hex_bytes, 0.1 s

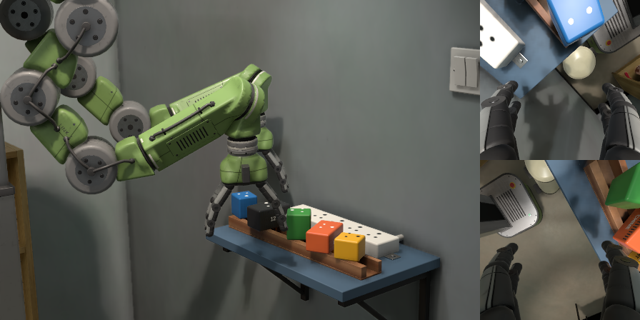R -1 517 1519, 2 100 2, 100 -2 10, 126, tips 18 -74 147, 18 74 147, -18 74 147, -18 -74 147. L 24 544 1897, 0 100 0, -99 0 11, 126, tips 18 74 147, 18 -74 147, -18 -74 147, -18 74 147. Base. Camera 614, -1 25 97, 100 2 0

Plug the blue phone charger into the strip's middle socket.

8008048058008008000008008008008008008008008008008008008007FE806813800800800000800800800800800800800800800800800800800800800
